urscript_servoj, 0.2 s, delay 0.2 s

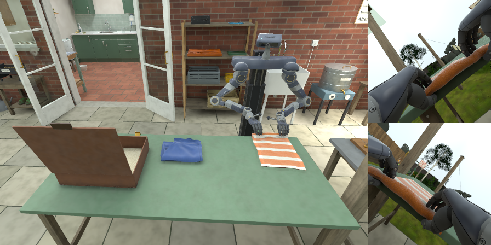R joints 85 36 -139 109 -58 -43 91, 455 -84 817, 62 15 -77, 75 15 64, 33, tips 15 22 125, 21 69 126, 4 71 125, -13 70 122, -28 73 109. L joints 84 36 -143 101 -82 -45 111, 462 84 813, 75 -17 -64, -62 16 -76, 24, tips 15 -27 124, 21 -65 125, 4 -67 125, -12 -65 121, -28 -67 109. Torso joints 548. Base. Camera 1811 -606 1744, -85 -5 -52, -5 100 -2
servoj([1.4911, 0.6283, -2.4347, 1.8984, -1.0092, -0.7472, 1.5817]) # right
rq_move(167) # right
set_thumb([0.015, 0.022, 0.125]) # right
set_index([0.021, 0.069, 0.126]) # right
set_middle([0.004, 0.071, 0.125]) # right
set_ring([-0.013, 0.070, 0.122]) # right
set_little([-0.028, 0.073, 0.109]) # right
servoj([1.4719, 0.6263, -2.4919, 1.7574, -1.4325, -0.7914, 1.9459]) # left
rq_move(192) # left
set_thumb([0.015, -0.027, 0.124]) # left
set_index([0.021, -0.065, 0.125]) # left
set_middle([0.004, -0.067, 0.125]) # left
set_ring([-0.012, -0.065, 0.121]) # left
set_little([-0.028, -0.067, 0.109]) # left
set_torso([0.548])
set_base([0.000, 0.000, 0.0000])

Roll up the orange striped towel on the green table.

servoj([1.5010, 0.6316, -2.5217, 1.8323, -1.3252, -0.8162, 1.8309]) # right
rq_move(255) # right
set_thumb([0.018, 0.055, 0.114]) # right
set_index([0.020, 0.051, 0.120]) # right
set_middle([0.004, 0.061, 0.122]) # right
set_ring([-0.013, 0.063, 0.122]) # right
set_little([-0.028, 0.064, 0.109]) # right
servoj([1.4700, 0.6256, -2.4947, 1.7593, -1.4474, -0.8015, 1.9459]) # left
rq_move(220) # left
set_thumb([0.015, -0.032, 0.124]) # left
set_index([0.021, -0.060, 0.125]) # left
set_middle([0.004, -0.062, 0.125]) # left
set_ring([-0.012, -0.060, 0.121]) # left
set_little([-0.028, -0.062, 0.109]) # left
set_base([0.000, 0.000, 0.0002])
